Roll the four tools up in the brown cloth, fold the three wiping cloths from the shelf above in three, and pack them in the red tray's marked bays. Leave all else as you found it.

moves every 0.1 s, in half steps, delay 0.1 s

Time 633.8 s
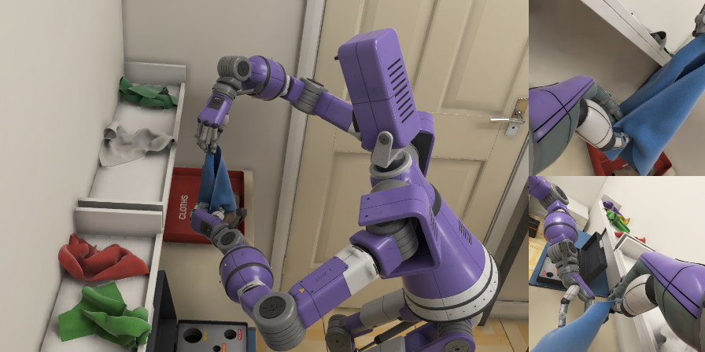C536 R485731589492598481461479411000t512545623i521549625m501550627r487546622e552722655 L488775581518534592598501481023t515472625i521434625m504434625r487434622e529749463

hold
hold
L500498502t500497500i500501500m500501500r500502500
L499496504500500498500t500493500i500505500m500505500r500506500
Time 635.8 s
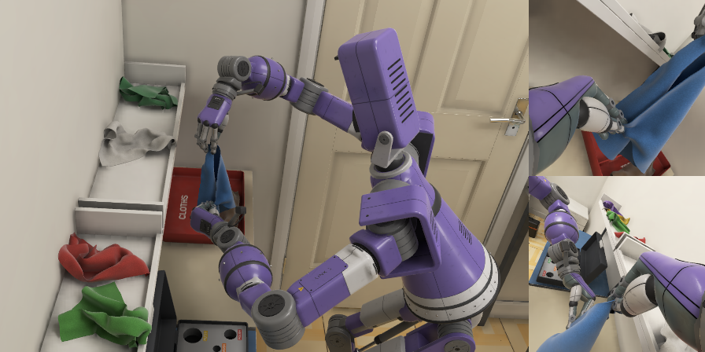C536 R485731589492598481461479411000t512545623i521549625m501550627r487546622e552722655 L488774582518534592598500481000t515454625i523448626m503451625r487453622e528749463

Lm502508496
hold
hold
hold
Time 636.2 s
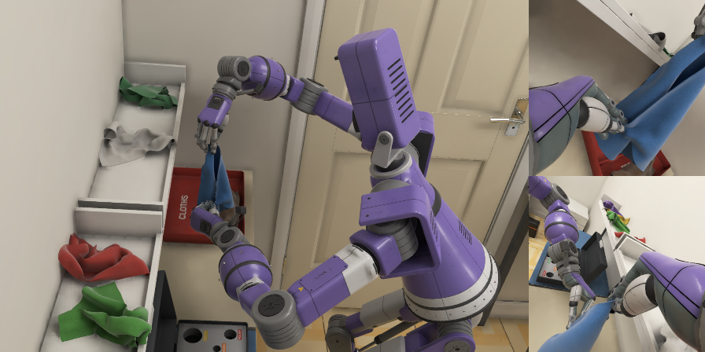C536 R485731589492598481461479411000t512545623i521549625m501550627r487546622e552722655 L488774582518534592598500481000t515454625i523448626m504451625r487453622e528748463

hold
hold
hold
hold
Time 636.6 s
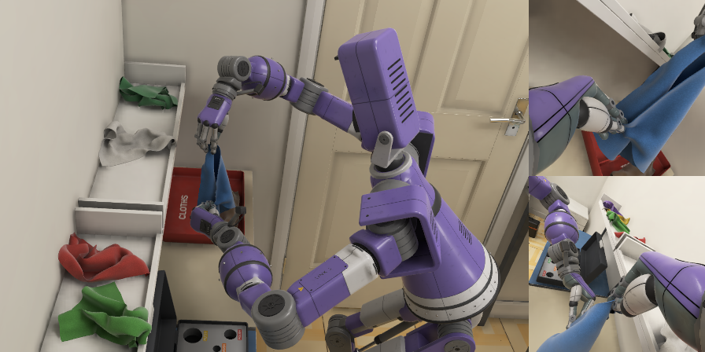C536 R485731589492598481461479411000t512545623i521549625m501550627r487546622e552722655 L488774582518534592598500481000t515454625i524448626m504451625r487453622e528748463

hold
hold
hold
hold
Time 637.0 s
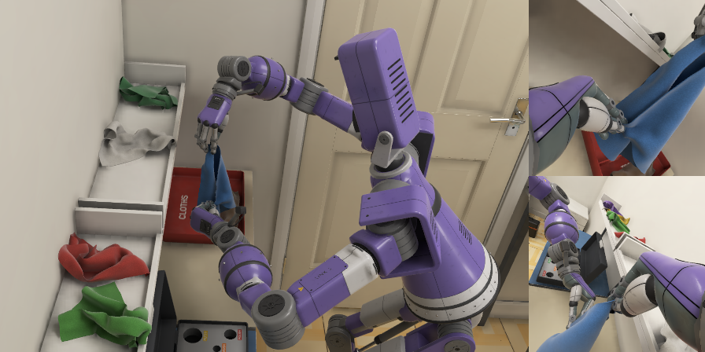C536 R485731589492598481461479411000t512545623i521549625m501550627r487546622e552722655 L488774582518534592598500481000t515454625i524448626m504451625r487453622e528748463

hold
hold
R500500506500504500500 L500496500498500501500
R501502513500506500500 L500494502496500501500
R501504519500510500500 L499490504491500502500
